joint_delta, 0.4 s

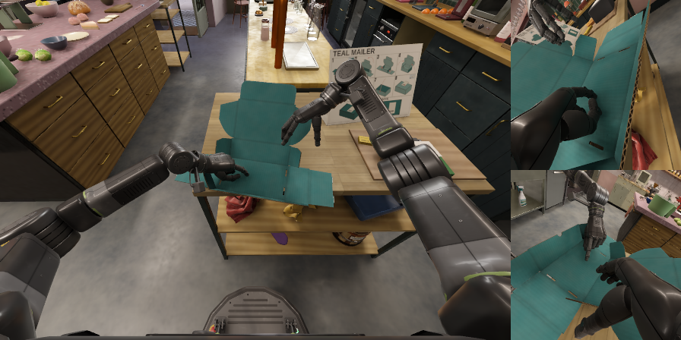R joints 72 18 -39 44 86 -103 -64, 556 -151 975, -24 5 -97, 1 100 5, 94, tips 16 -7 125, 21 106 124, 4 97 126, -12 97 123, -27 90 108. L joints 49 41 -61 97 69 -48 -18, 494 91 851, 12 -10 -99, -47 87 -15, 0, tips 32 -78 95, 29 -110 121, 6 -40 64, -9 -38 59, -22 -38 55. Torso joints 313. Base. Head 0 49. Camera 82 0 1400, 64 0 -77, 0 -100 0

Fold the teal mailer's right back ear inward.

R501499500497500500499501t499503500i500497501m500505499r500504498l500509497 L503496491493490483504500t500500500i498518504m500500500r500500500l500500500 B500500500 E501500
